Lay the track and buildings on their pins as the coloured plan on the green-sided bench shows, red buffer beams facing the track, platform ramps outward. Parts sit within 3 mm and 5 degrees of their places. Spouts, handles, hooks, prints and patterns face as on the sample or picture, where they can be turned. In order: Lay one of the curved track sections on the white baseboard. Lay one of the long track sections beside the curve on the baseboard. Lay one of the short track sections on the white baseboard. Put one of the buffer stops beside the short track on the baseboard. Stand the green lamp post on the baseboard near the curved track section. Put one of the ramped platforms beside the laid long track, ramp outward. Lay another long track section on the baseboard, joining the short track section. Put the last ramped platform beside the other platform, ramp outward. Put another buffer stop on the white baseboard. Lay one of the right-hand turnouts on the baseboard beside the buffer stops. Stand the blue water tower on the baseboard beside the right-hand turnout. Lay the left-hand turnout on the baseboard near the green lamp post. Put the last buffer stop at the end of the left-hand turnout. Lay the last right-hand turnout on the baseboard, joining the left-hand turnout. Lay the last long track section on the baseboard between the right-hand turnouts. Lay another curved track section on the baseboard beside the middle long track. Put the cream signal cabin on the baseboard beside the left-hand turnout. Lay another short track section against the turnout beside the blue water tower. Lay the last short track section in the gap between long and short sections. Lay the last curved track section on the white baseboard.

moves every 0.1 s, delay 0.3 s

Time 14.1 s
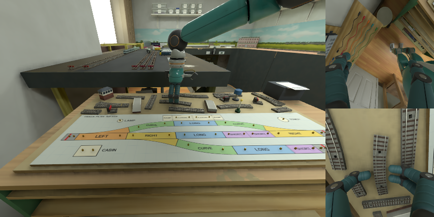C530 R511555366500600497479497402035t500473630i512525630m488525630e572469332 L403474189500600500578500562126t500575645i512426647m488426647e414435119 E457530

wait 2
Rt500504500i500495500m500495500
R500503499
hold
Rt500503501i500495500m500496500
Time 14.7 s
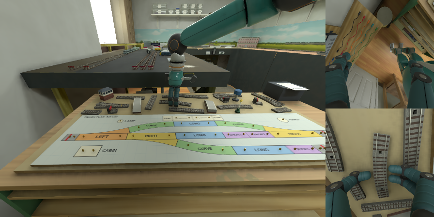C530 R511557366499600498479497402035t500474629i512525630m488526630e571470332 L403475189500600500578500562126t500575645i512426647m488426647e414436119 E457530

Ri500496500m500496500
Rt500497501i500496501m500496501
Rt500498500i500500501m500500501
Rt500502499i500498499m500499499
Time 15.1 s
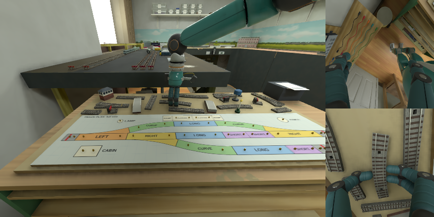C530 R511557366500600498479497402026t500477628i512520630m488521630e571470332 L403475189500600500578500562126t500575645i512426647m488426647e414436119 E457530

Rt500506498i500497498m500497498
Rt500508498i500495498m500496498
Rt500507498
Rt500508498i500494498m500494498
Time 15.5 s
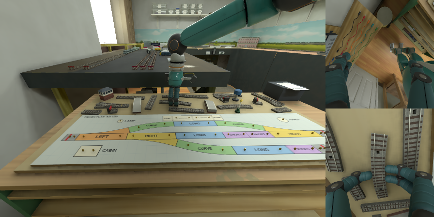C530 R511557366500600497479497402024t500477628i512518630m488519630e571470332 L403475189500600500578500562126t500575645i512426647m488426647e414436119 E457530

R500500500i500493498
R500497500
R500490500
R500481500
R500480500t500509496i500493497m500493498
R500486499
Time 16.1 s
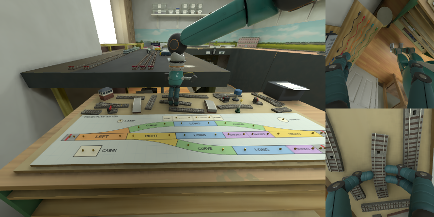C530 R511556366500600497479497402022t500479629i512517630m488518630e571470332 L403475189500600500578500562126t500575645i512426647m488426647e414436119 E457530

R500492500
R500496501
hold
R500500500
